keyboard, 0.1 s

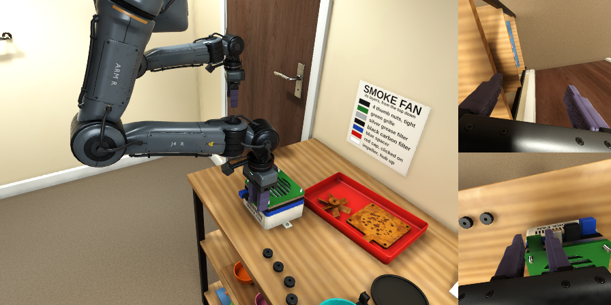R 78 583 657, 1 100 0, -45 0 89, 33. L 11 491 1161, 0 100 0, -12 0 99, 94. Base. Camera 1482, 0 54 84, 100 0 0

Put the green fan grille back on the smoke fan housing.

-
